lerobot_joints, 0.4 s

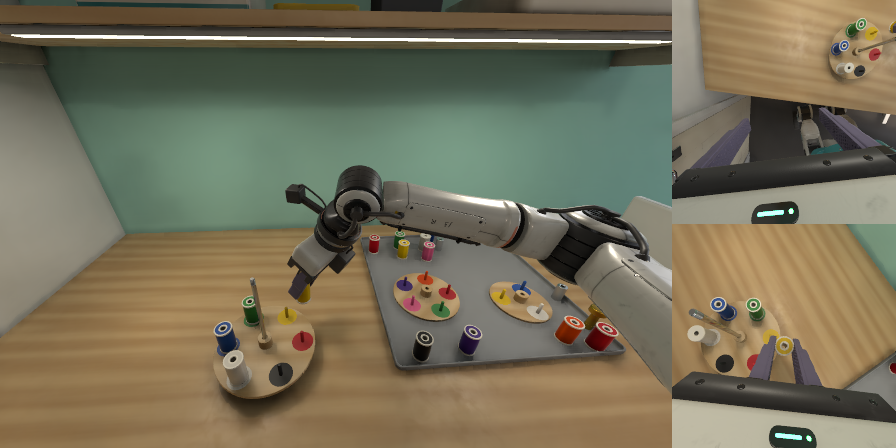R joints 84 40 -76 106 -105 76 29, 537 -95 108, 38 27 -88, 60 -80 1, 29. L joints 145 53 -112 103 -53 105 -131, 370 270 297, 0 0 -100, 0 -100 0, 128. Torso joints 277. Base. Head -20 30. Camera 155 -30 471, 82 -29 -50, -34 -94 0
{"right_j1.pos": 84.3, "right_j2.pos": 40.0, "right_j3.pos": -76.5, "right_j4.pos": 106.3, "right_j5.pos": -105.3, "right_j6.pos": 76.5, "right_j7.pos": 29.3, "right_grip.pos": 23, "left_j1.pos": 145.5, "left_j2.pos": 52.6, "left_j3.pos": -112.3, "left_j4.pos": 103.4, "left_j5.pos": -53.2, "left_j6.pos": 105.3, "left_j7.pos": -130.6, "left_grip.pos": 100, "t1.pos": 277.2, "forward.pos": 0.0, "left.pos": 0.0, "turn_left.pos": 0.0, "pan.pos": -19.8, "tilt.pos": 30.0}

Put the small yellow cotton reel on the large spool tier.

{"right_j1.pos": 84.1, "right_j2.pos": 39.9, "right_j3.pos": -76.3, "right_j4.pos": 106.8, "right_j5.pos": -105.5, "right_j6.pos": 76.2, "right_j7.pos": 29.7, "right_grip.pos": 18, "left_j1.pos": 145.5, "left_j2.pos": 52.6, "left_j3.pos": -112.3, "left_j4.pos": 103.5, "left_j5.pos": -53.2, "left_j6.pos": 105.3, "left_j7.pos": -130.6, "left_grip.pos": 100, "t1.pos": 277.3, "forward.pos": 0.0, "left.pos": 0.0, "turn_left.pos": 0.0, "pan.pos": -19.7, "tilt.pos": 30.1}
